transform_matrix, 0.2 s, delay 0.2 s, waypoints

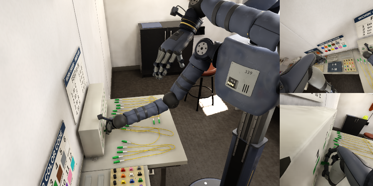R 556 -494 942, 35 -26 -90, -52 -85 5, 0, tips 17 36 106, 23 56 109, 6 45 63, -10 43 56, -22 42 51. L 432 -85 1472, 0 0 -100, -100 0 0, 96, tips 15 12 123, 21 -106 124, 4 -106 125, -13 -107 122, -28 -104 102. Base. Camera 863 419 1787, -44 -73 -53, -84 54 -5
right matrix: 0.779 -0.517 0.355 0.556 -0.448 -0.855 -0.263 -0.494 0.439 0.046 -0.897 0.942; gripper: 0.000; thumb: 0.017 0.036 0.106; index: 0.023 0.056 0.109; middle: 0.006 0.045 0.063; ring: -0.010 0.043 0.056; little: -0.022 0.042 0.051
left matrix: 0.000 -1.000 0.000 0.432 -1.000 0.000 0.000 -0.085 0.000 0.000 -1.000 1.472; gripper: 0.096; thumb: 0.015 0.012 0.123; index: 0.021 -0.106 0.124; middle: 0.004 -0.106 0.125; ring: -0.013 -0.107 0.122; little: -0.028 -0.104 0.102
base: 0.000 0.000 0.000

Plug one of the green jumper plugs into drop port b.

right matrix: 0.781 -0.512 0.358 0.549 -0.445 -0.858 -0.256 -0.490 0.439 0.041 -0.898 0.939; gripper: 0.005; thumb: 0.016 0.033 0.106; index: 0.018 0.061 0.109; middle: 0.006 0.044 0.064; little: -0.022 0.041 0.051
left matrix: 0.001 -1.000 -0.001 0.433 -1.000 -0.001 0.000 -0.086 0.000 0.001 -1.000 1.471
